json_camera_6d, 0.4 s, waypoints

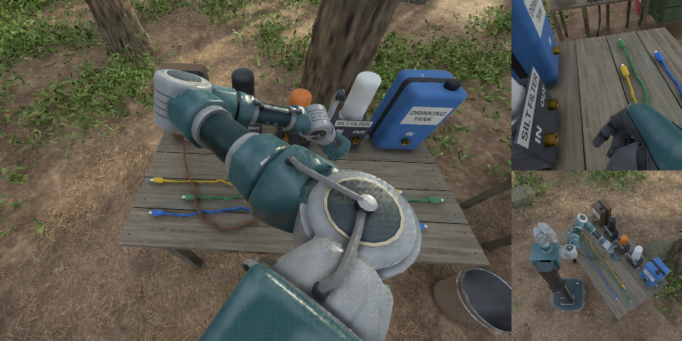R 262 -92 712, 7 -7 99, 85 53 -2, 20, tips 15 23 124, 15 71 125, 6 43 74, -10 40 66, -21 39 59. Base. Head -53 56. Camera 1461, 0 -56 -83
{"arm": {"position": [0.262, -0.092, 0.712], "rotation": [0.524, -0.846, -0.098, 0.849, 0.528, -0.024], "gripper": 0.020, "thumb": [0.015, 0.023, 0.124], "index": [0.015, 0.071, 0.125], "middle": [0.006, 0.043, 0.074], "ring": [-0.010, 0.040, 0.066], "little": [-0.021, 0.039, 0.059]}, "base": [0.000, 0.000, 0.000], "head": [-0.924, 0.976]}

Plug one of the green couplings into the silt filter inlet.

{"arm": {"position": [0.385, -0.076, 0.698], "rotation": [0.700, -0.672, -0.243, 0.594, 0.736, -0.325], "gripper": 0.020, "thumb": [0.014, 0.023, 0.125], "index": [0.015, 0.071, 0.125], "middle": [0.006, 0.044, 0.074], "ring": [-0.010, 0.040, 0.065], "little": [-0.021, 0.039, 0.059]}, "base": [0.000, 0.000, 0.000], "head": [-0.924, 0.976]}
